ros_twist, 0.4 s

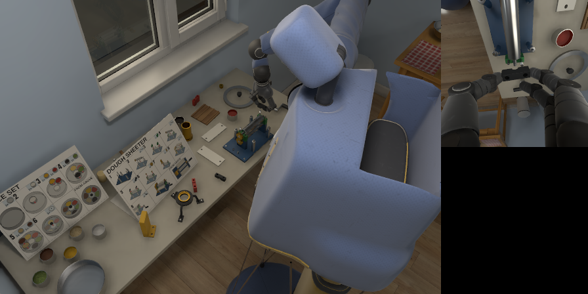R 328 -678 203, -7 -23 -97, 86 -50 6, 41, tips 0 -34 176, 15 37 179, -15 21 175. Base. Camera 46 692 1523, 23 -60 -77, -93 -35 0

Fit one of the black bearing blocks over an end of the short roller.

twist: {linear: {x: -0.003, y: -0.011, z: -0.056}, angular: {x: -0.02, y: 0.01, z: -0.06}}
gripper: {position: 0.026}
thumb: {thumb_x: 0.000, thumb_y: -0.004, thumb_z: 0.003}
index: {index_x: 0.000, index_y: 0.006, index_z: 0.003}
middle: {middle_x: 0.000, middle_y: 0.004, middle_z: 0.000}
cmd_vel: {linear: {x: 0.000, y: 0.000}, angular: {z: 0.000}}
